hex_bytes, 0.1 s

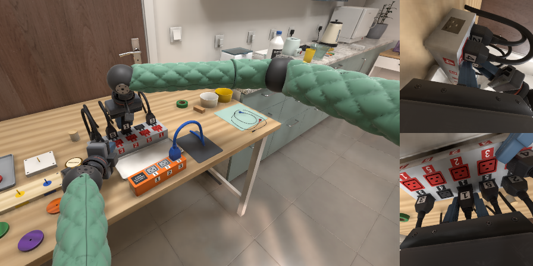R -266 422 630, -22 94 27, -77 0 -63, 33. L -286 450 531, -6 23 97, -1 -97 23, 0. Camera 511, 2 59 81, 100 -4 0

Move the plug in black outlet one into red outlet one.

7F58007D98008007FFD1B8017FF7FD800801800FFF
